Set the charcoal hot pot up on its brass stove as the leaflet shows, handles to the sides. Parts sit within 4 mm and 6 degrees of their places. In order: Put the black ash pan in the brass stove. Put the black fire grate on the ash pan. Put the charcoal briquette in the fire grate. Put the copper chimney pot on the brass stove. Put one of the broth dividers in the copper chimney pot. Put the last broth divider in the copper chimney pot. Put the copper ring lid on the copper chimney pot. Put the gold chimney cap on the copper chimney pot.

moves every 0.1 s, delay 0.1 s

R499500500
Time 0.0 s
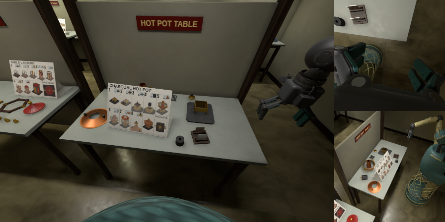C542 R605584335500600501596500471112e665505232

R499498500
R500492500e500493500
R500485500e500485500
R499479500e500480500
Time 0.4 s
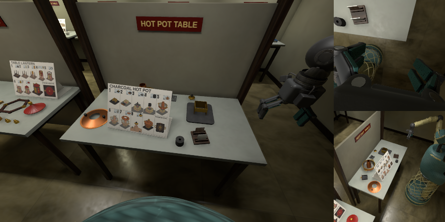C542 R605584335500600501596500471112e664505232

R498475500e499478499
R499475500e499478499
R500478500e500479500
R500479500e500479500
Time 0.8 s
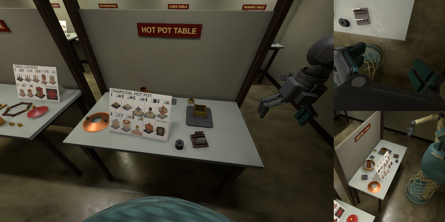C542 R605582335500600501596500471112e664505232

R499479500e500479500
R499480500e500479500
R499480500e500479500
R499480500e500480500
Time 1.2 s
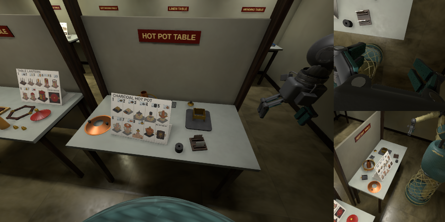C542 R605583335500600501596500471112e664505232

R500481500e500481500
R500481500e500481500
R499483500e501481501
R499489500e501484502
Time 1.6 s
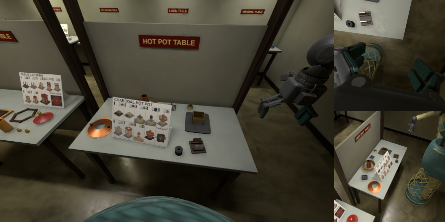C542 R605583335500600501596500471112e664505232

Re501492501
hold
R500499500
hold
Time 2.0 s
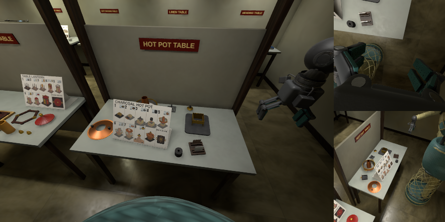C542 R605585335500600501596500471112e665505232

hold
hold
B500500504
B501500511
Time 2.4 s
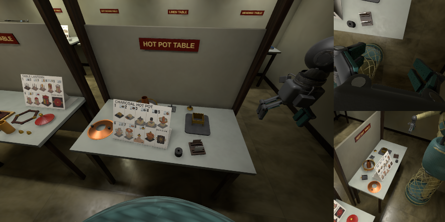C542 R605584335500600501596500471112e665505233

B501500519
B501500527
R498500501 B502500534
B502500540
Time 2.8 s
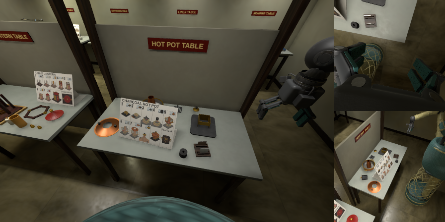C542 R605584335500600501596500471112e665505233

B502500546
R499499501 B503500553
R498499501 B503500559
B503500563
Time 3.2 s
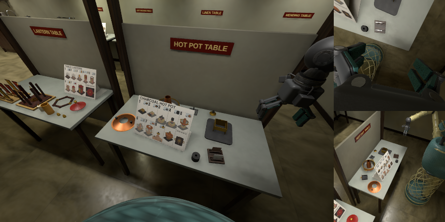C542 R605584335500600501596500471112e664505233

B503500568
B504500572
B504500575
R499500501 B504500578
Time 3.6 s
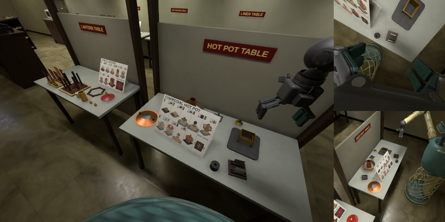C542 R605584335500600501596500471112e664505233

B504500580
B504500582
B504500583
B505500583
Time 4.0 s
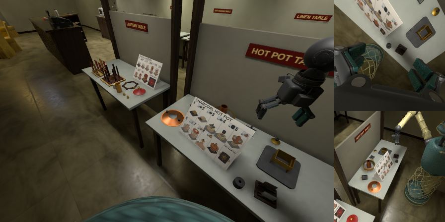C542 R605585336500600501596500471112e664505233

B505500582
B504500580
B504500578
B504500575
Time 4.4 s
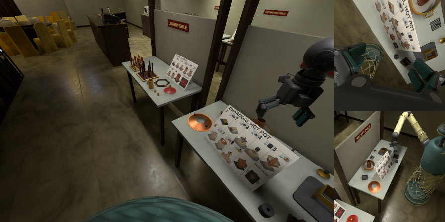C542 R605585336500600501596500471112e664505233

B504500572
B504500568
B503500563
B503500558
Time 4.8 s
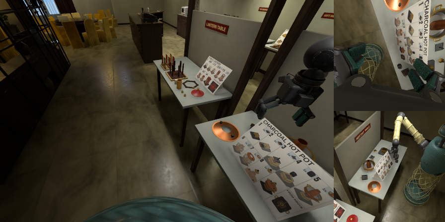C542 R605585335500600500596500471112e664505233

B503500553
B503500546
R500500499 B502500540
B502500533
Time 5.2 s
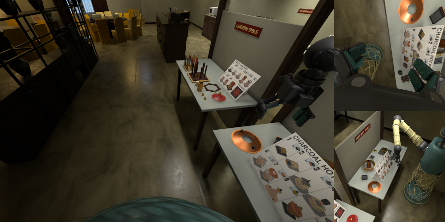C542 R605585335500600501596500471112e664505233

B502500526
R500499499 B501500519
B500500511
B501500504
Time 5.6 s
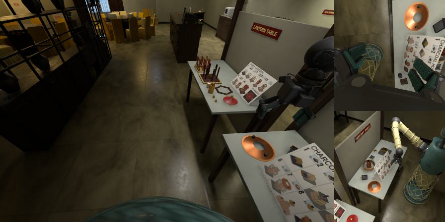C542 R605585335500600501596500471112e664505232

B507500500
R500500500 B517500500
B528500500
B538500501
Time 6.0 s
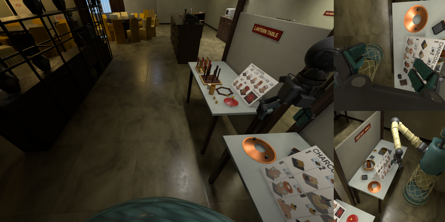C542 R605584335500600501596500471112e665505233

B548500502
B555500502
B559500501
B562500501
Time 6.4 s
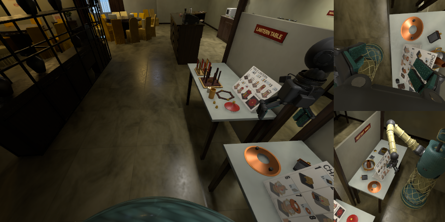C542 R605584335500600501596500471112e665505233

B563500501
B562500501
B558500501
B553500501
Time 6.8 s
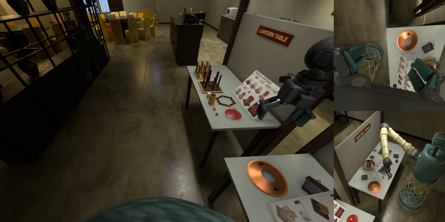C542 R605585335500600501596500471112e664505232

B545500500
B535500500
B525500500
B513500500
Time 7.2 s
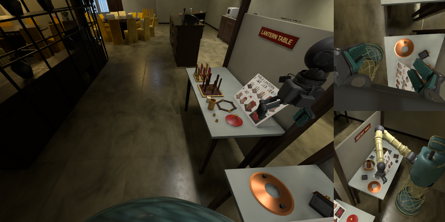C542 R605585335500600500596500471112e664505232

B504500498
B500500492
B500500483
B501500474
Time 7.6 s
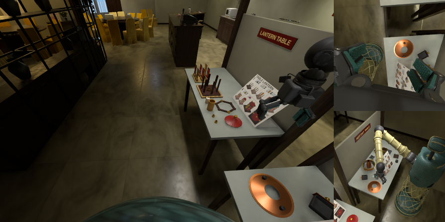C542 R605584335500600501596500471112e665505233

R502500500 B502500466
R501500499 B502500459
B502500452
R499499498 B503500445
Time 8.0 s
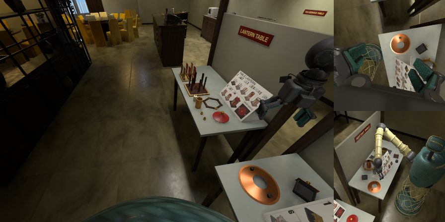C542 R606585335500600501596500471112e665505232

B503500439
B504500434
B504500430
B504500426
